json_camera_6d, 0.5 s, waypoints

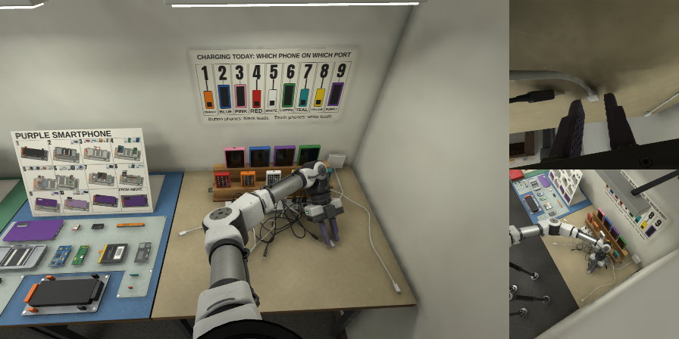R 246 223 777, 26 97 2, 93 -25 27, 23. Base. Head -3 44. Camera 721, 0 -72 -69
{"arm": {"position": [0.246, 0.223, 0.777], "rotation": [-0.261, 0.052, 0.964, 0.931, -0.251, 0.265], "gripper": 0.023}, "base": [0.000, 0.000, 0.000], "head": [-0.047, 0.767]}

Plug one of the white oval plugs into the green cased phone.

{"arm": {"position": [0.246, 0.227, 0.782], "rotation": [-0.262, 0.050, 0.964, 0.931, -0.251, 0.266], "gripper": 0.000}, "base": [0.000, 0.000, 0.001], "head": [-0.047, 0.767]}
